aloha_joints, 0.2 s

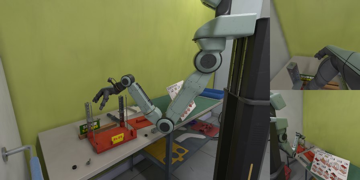R joints 7 22 122 -4 -89 50, 703 -52 227, 50 34 -79, 67 -74 10, 112, tips 20 -9 148, 30 121 151, 8 124 150, -13 48 80. Torso joints 580. Base. Camera 287 761 528, 19 -95 -24, -98 -19 -2
[0.123, 0.382, 2.131, -0.072, -1.554, 0.873, 0.97, 0.020, -0.009, 0.148, 0.030, 0.121, 0.151, 0.008, 0.124, 0.150, -0.013, 0.048, 0.080, 0.580, 0.000, 0.000, 0.000]

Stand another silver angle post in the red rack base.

[0.186, 0.391, 2.109, -0.010, -1.496, 0.632, 0.82, 0.020, 0.003, 0.149, 0.031, 0.114, 0.150, 0.008, 0.114, 0.150, -0.013, 0.048, 0.079, 0.580, 0.000, 0.000, 0.000]
